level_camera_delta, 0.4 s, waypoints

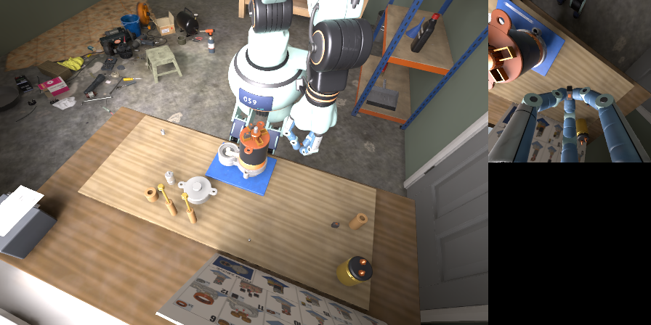R 161 448 364, 1 100 -1, 95 -1 -30, 4, tips 0 -11 147, 10 6 147, -7 4 146. Base. Camera 1438, 3 82 57, 100 -4 0

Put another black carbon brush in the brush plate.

R415456511500481501496t500509495i490489493m506496496
